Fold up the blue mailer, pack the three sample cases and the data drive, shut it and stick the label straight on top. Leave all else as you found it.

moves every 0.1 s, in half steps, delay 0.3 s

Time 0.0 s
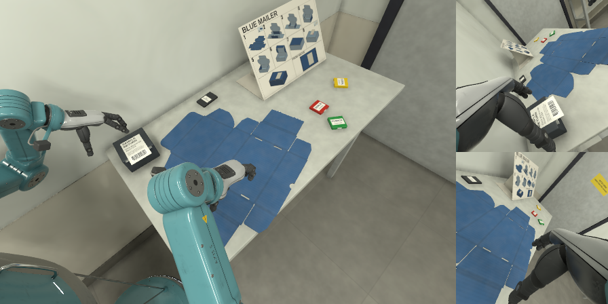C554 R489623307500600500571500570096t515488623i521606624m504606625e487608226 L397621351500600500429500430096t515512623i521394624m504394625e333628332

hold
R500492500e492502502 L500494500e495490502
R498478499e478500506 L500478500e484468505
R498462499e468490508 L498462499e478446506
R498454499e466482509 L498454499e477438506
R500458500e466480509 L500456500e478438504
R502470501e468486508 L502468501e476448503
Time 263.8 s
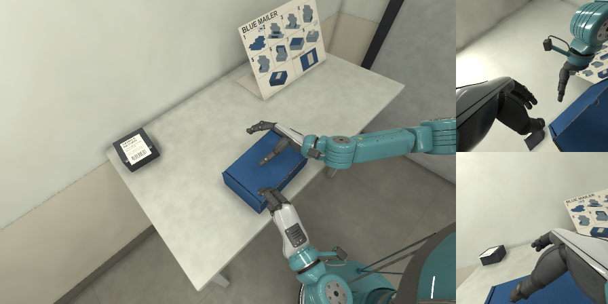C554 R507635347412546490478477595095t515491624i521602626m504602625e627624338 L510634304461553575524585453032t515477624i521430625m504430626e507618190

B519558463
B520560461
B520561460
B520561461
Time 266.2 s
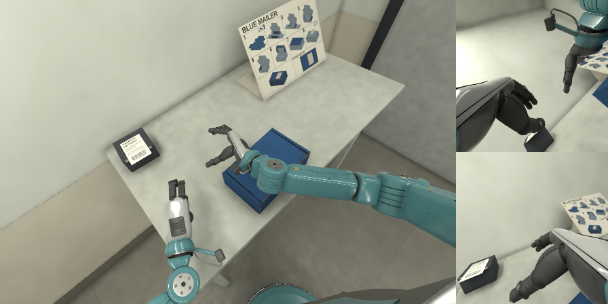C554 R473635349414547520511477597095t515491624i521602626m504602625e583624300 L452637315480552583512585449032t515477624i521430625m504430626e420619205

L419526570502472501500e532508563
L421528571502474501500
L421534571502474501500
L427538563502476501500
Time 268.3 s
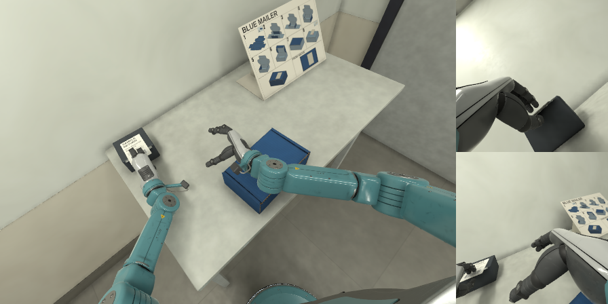C554 R474635349414547520511477597095t515491624i521602626m504602625e583624300 L410650354449550570529587459016t516470624i521439626m504440626e442616245

Lt500496500i500506500m500506500
Lt500496500
Lt500496500m500501499
Lt500498499i499504498m500503498
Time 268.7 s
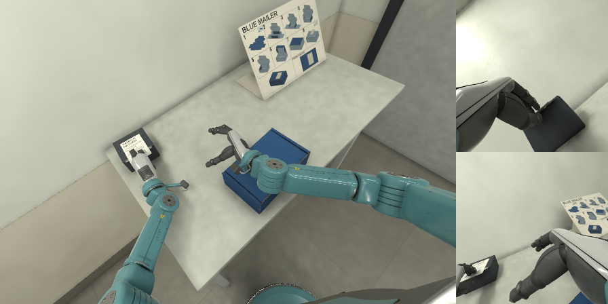C554 R473635349414547520511477597095t515491624i521602626m504602625e583624300 L410650354449550570529587459005t515466624i521446626m504447626e442616245

Lt501494498i499506498m500504498
Lt501490497i499509497m500506498
L500498500t501490497
L499486502
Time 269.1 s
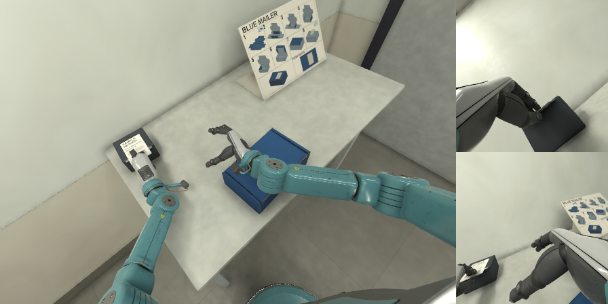C554 R474635349414547520511477597095t515491624i521602626m504602625e583624300 L410650354449550570529587459002t515465624i521448626m504447626e442616245

L498474504m501505497
L495460504i499507497
L493452508t501490497i499507497m501504498
L493448510
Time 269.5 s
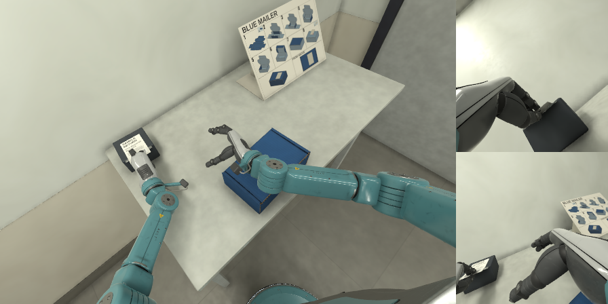C554 R473635349414547520511477597095t515491624i521602626m504602625e583624300 L410648354449550570529587459000t515462624i521450625m503450626e441616244

L491446513e478482502
L490440515e478478504
L487434516e481476506
L489446512e485480506
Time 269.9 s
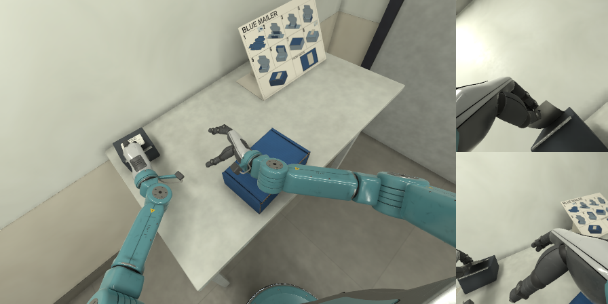C554 R473635349414547520511477597095t515491624i521602626m504602625e583624300 L408638356450550570529586459000t515462624i521451625m504450625e437614243

L491460509
L495480504
hold
hold
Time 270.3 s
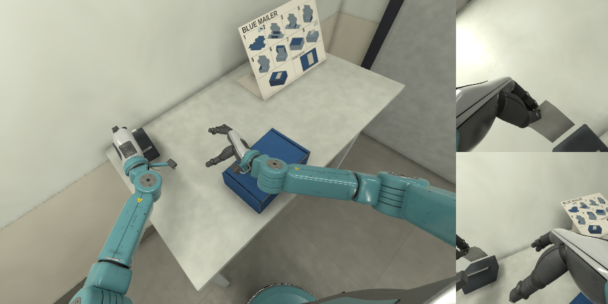C554 R474635349414547520511477597095t515491624i521602626m504602625e583624300 L406626359450550570529586459000t515462624i521451625m504450625e433610244

B500499500
B498494503
B496485509
B493475514
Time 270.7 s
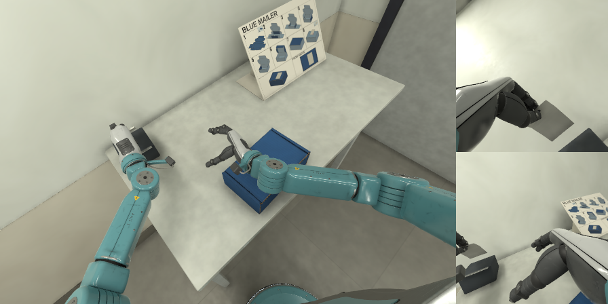C554 R473635349414547520511477597095t515491624i521602626m504602625e583624300 L406624360450550570529587459000t515462624i521451625m504450625e432609244

B491465519
B489456524
B487448529
B485443531
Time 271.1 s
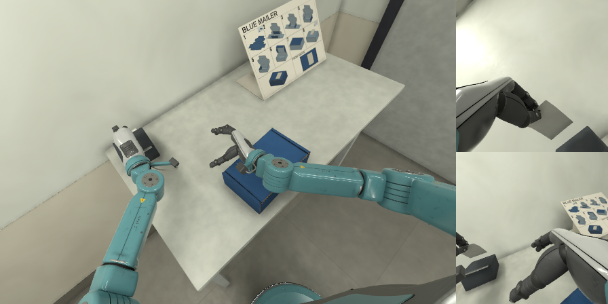C554 R477635349413547518507477597095t515491624i521602626m504602625e587624302 L409624357447550569531587460000t515462624i521451625m504450625e438609243

B485440533
L502500501500498500500 B485438535
B485438535
B485439533
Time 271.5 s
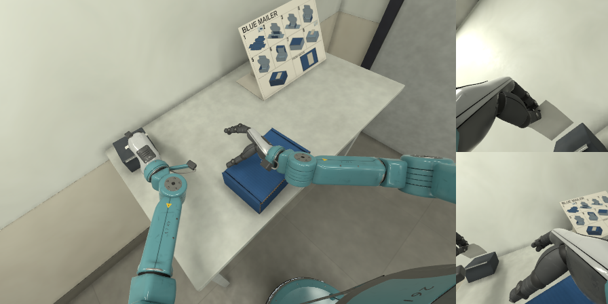C554 R489635348412547510499477597095t515491624i521602626m504602625e602624311 L421624350441550564534587463000t515462624i521451625m504450625e458609239

B486443531
B487449529
B489455525
B490463521
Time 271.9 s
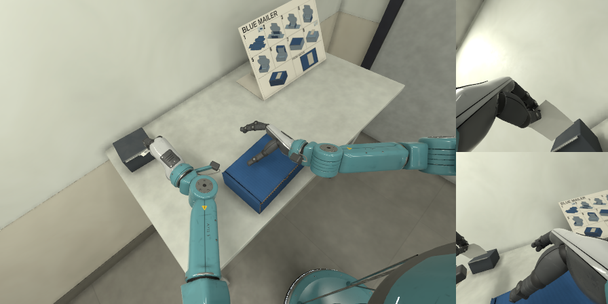C554 R503635349411547500488477597095t515491624i521602626m504602625e619624324 L435624344435550557538587467000t515462624i521451625m504450625e484609237

B493473516
B495483510
B498493504
hold
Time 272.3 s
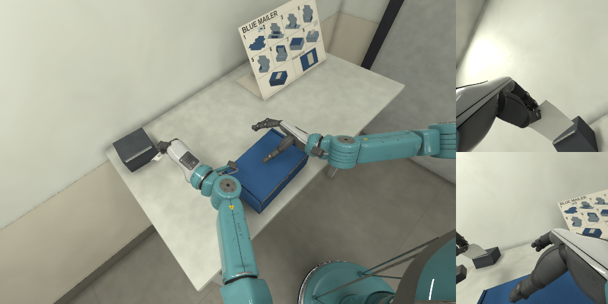C554 R512635350412546494481477596095t515491624i521602626m504602625e630624335 L445624340430550552540587470000t515462624i521451625m504450625e503609237

hold
hold
hold
R513464518499488481500t500503500i500498500m500498500 L545498501500502500500
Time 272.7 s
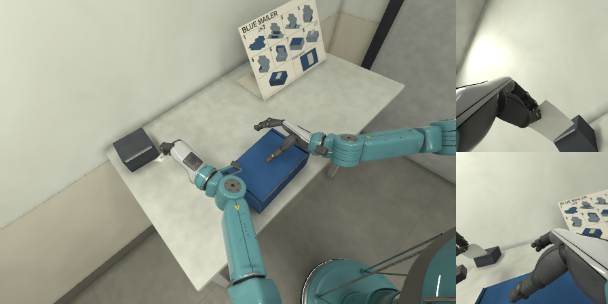C554 R513635350412547493480477595095t515491624i521602626m504602625e633624337 L446624339430550551541587471000t515462624i521451625m504450625e507609238

R523436537498476462500t500506500i500495500m500495500 L590498501500506500500
R539456553498470453500t500506500 L611498501500508500500
R550500563499470452500t500505500i500496500m500495500e532390579 L613498502500508500500
R552526567498470453500t500506500i500496500m500495500 L613498502500506500500
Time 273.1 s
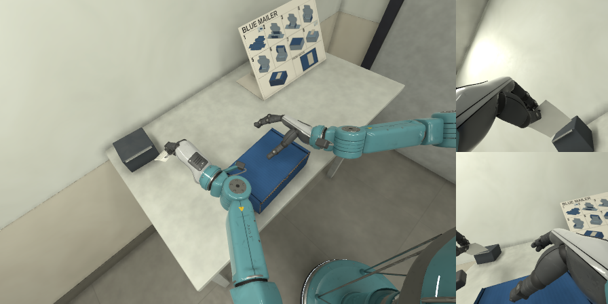C554 R514632351415551490476479595094t515492624i521601626m504602625e633621341 L449624339430550551541587471000t515462624i521451625m504450625e507610236

R547532564496472457500t500506500i500496500m500495500 L613498502500506500500e518522496
R530522541496482473500t500506500i500496500m500495500 L613498502500508500500
Rt500506500i500496500m500495500 L612496504500508500500
R502502501t500506500i500496500m500495500 L613496502500508500500
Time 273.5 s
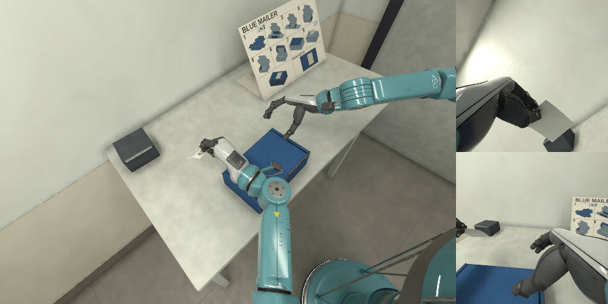C554 R526632365444578471449495586079t515501624i521594626m504595625e639598358 L476623339433550555539586468000t515462624i521451625m504450625e511617232

R500500500501500498500t500505500i500496500m500495500 L613496502500508500500
R500500500t500505500i500496500m500495500 L612498504500508500500e536520517
Rt500505500i500496500m500495500 L608498502500506500500e539516521
Rt500505500i500496500m500495500 L586498501500504500500
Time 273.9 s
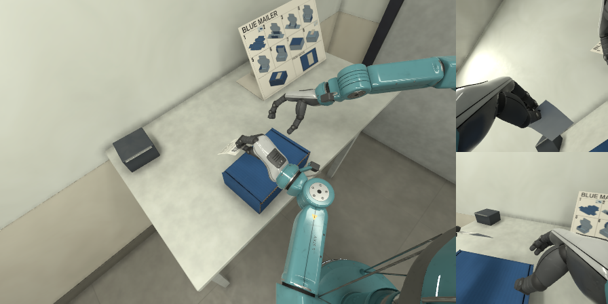C554 R529634368452582467444500583066t515508624i521589626m504589625e639593361 L501622339437550559537586466000t515462624i521451625m504450625e517622232

Rt500504500i500496500m500495500 L558498502502504501500t500491497i500506498m500503499
Rt500504500i500496500m500495500 L529500502
Rt500503500i500496500m500495500
Rt500504500i500495500m500495500
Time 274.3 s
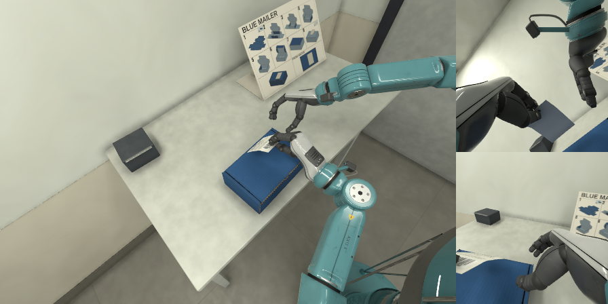C554 R529634368453582468444500583055t515513624i521584626m504583625e639592361 L522622340439550562535586464000t515462624i521451625m504450625e525626236

Ri500495500m500495500
Rt500503500i500495500m500495500
Rt500503500i500494500m500495500
Rt500503500i500494500m500495500
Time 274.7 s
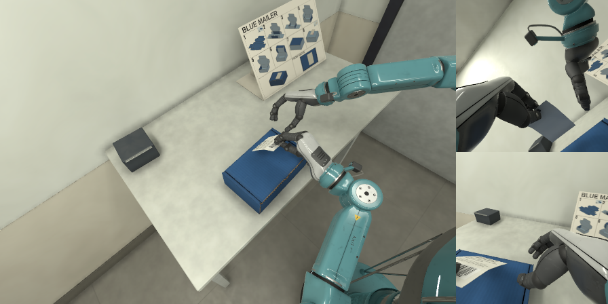C554 R529634368453582468444500583046t515517624i521579626m504576625e639593360 L524622340440550562535587464000t515462624i522451625m504450626e527627237

Rt500504500i500494500m500495500 L498500499
Rt500504500i500494500m500495500
Rt500504500i500494500m500495500
Rt500504500i500494500m500495500
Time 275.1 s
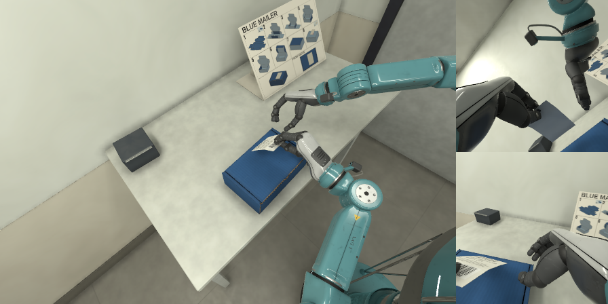C554 R529634368453582468444500583036t515520624i521572626m504570625e639593360 L524622340440550562535587464000t515462624i522451625m504450626e526627237

Rt500504500i500494500m500495500
Rt500504500i500494500m500495500
Rt500504500i500494500m500495500
Rt500504500i500494500m500494500
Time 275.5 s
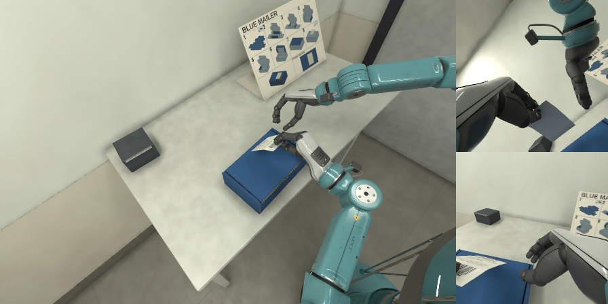C554 R529634368453582468444500583025t515525624i521565626m504564626e639593360 L524622340440550562535587464000t515462624i522451625m504450626e526627236

Rt500505500i500493500m500494500
Rt500505500i500493500m500494500
Rt500505500i500493499m500494499
Rt500505500
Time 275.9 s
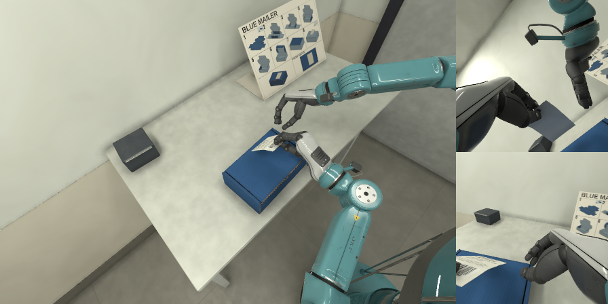C554 R529634368453582468444500583013t516529624i521558626m504558626e639593360 L524622340440550562535587464000t515462624i522451625m504450626e526627236

Rt499505500m500497500
Rt499505500 L496512507500498500500
Rt500505500 L491532516501492498500
R500500500t500505500 L491538516501492498500
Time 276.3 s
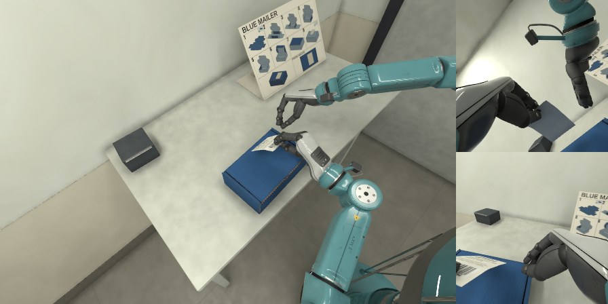C554 R529634368453582468444500583000t516535624i521550625m504551625e639593360 L524622340440550562535587464000t515462624i522451625m504450626e526627236

Rt500503499i500498499m500499499 L495532509500496500500
Rt501509497i500494498m500497498 L501528498
Rt501507497i500495498m500498499 L507528490
R490504493t501504499i500497499m500499500 L512530486
